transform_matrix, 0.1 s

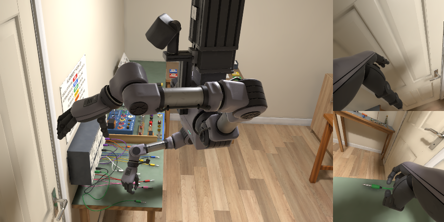R 280 -217 854, -17 14 -98, 65 76 -1, 6, tips 16 31 108, 22 62 110, 5 43 74, -11 40 66, -27 38 59. L 503 367 1620, 13 -18 -98, -98 15 -16, 96, tips 15 12 123, 26 -105 124, 5 -106 125, -16 -106 122, -40 -102 103. Base. Camera 481 1174 2103, -22 -86 -47, -97 23 4
right matrix: -0.742 0.648 -0.172 0.280 0.633 0.762 0.138 -0.217 0.221 -0.006 -0.975 0.854; gripper: 0.006; thumb: 0.016 0.031 0.108; index: 0.022 0.062 0.110; middle: 0.005 0.043 0.074; ring: -0.011 0.040 0.066; little: -0.027 0.038 0.059
left matrix: -0.175 -0.976 0.132 0.503 -0.973 0.151 -0.176 0.367 0.152 -0.159 -0.975 1.620; gripper: 0.096; thumb: 0.015 0.012 0.123; index: 0.026 -0.105 0.124; middle: 0.005 -0.106 0.125; ring: -0.016 -0.106 0.122; little: -0.040 -0.102 0.103
base: 0.000 0.000 0.000

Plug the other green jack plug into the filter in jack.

right matrix: -0.761 0.629 -0.159 0.282 0.617 0.778 0.122 -0.212 0.200 -0.005 -0.980 0.838; gripper: 0.007; middle: 0.005 0.044 0.074; ring: -0.012 0.040 0.065; little: -0.027 0.038 0.060
left matrix: -0.175 -0.976 0.132 0.503 -0.973 0.151 -0.177 0.367 0.153 -0.159 -0.975 1.621
